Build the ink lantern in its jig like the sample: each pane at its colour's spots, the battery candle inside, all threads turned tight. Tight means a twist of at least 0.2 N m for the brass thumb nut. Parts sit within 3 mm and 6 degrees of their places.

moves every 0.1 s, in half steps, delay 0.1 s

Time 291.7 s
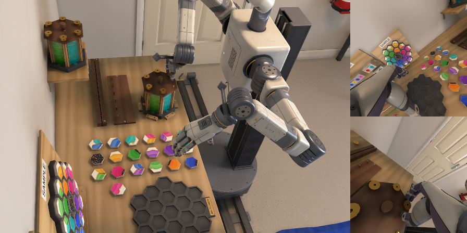C548 R521758545500600500481500598034t515522624i523572625m506571625r490541561l478540556e532666588 L536722422500600500598500521096t515512623i521394624m504394625r487393622l472396602e628720425

R498486501500406500500r500500502e442536561
R498490501498388501500r500500502e461520565
R500494500498382501500r500500502l500500502e470512572
R502498499500380500500
R499500498500380500500l501500501
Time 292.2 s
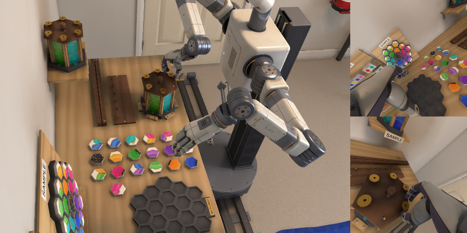C548 R521756546500600500417500555035t515522624i523572625m506571625r490541564l478540558e521672602 L536722422500600500598500521096t515512623i521394624m504394625r487393622l472396602e628720425

R498500501500378500500r500499501
R500500500500378500500e482528625
R501500502500378500500r500499501
R500500500498384501500e493550627
R498500501497392499500
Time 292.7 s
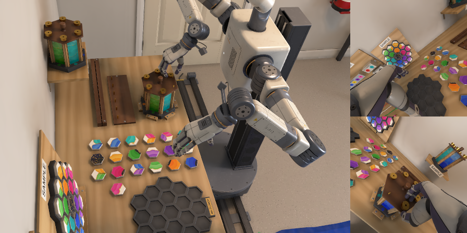C548 R521756545500600501410501456035t515522624i523572625m506571625r490540566l479540559e516678629 L536723422500600500598500521096t515512623i521394624m504394625r487393622l472396602e628720425

R497500499497402499500
R497500499499410498500e501542564
R497500499500416500500
R497500499500418500500
R497500499498420501500e473588519
